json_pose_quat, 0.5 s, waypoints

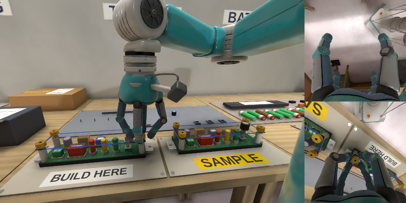R 327 -224 913, 1 0 -100, 76 65 1, 24, tips 0 -19 123, 19 0 123, 0 19 123, -19 0 123. L 311 398 1147, 0 0 -100, 0 -100 0, 126, tips 0 73 123, 73 0 123, 0 -73 123, -73 0 123. Base. Head -46 17. Camera 142 -67 1057, 67 -69 -29, -72 -70 0
{"right": {"position": [0.327, -0.224, 0.913], "rotation": [0.007, 0.416, 0.909, 0.002], "gripper": 0.024, "thumb": [0.000, -0.019, 0.123], "index": [0.019, 0.000, 0.123], "middle": [0.000, 0.019, 0.123], "ring": [-0.019, 0.000, 0.123]}, "left": {"position": [0.311, 0.398, 1.147], "rotation": [0.000, -1.000, 0.001, 0.001], "gripper": 0.126, "thumb": [0.000, 0.073, 0.123], "index": [0.073, 0.000, 0.123], "middle": [0.000, -0.073, 0.123], "ring": [-0.073, 0.000, 0.123]}, "base": [0.000, 0.000, 0.000], "head": [-0.799, 0.297]}

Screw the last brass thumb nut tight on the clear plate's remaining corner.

{"right": {"position": [0.326, -0.223, 0.913], "rotation": [0.006, -0.166, 0.986, -0.001]}}
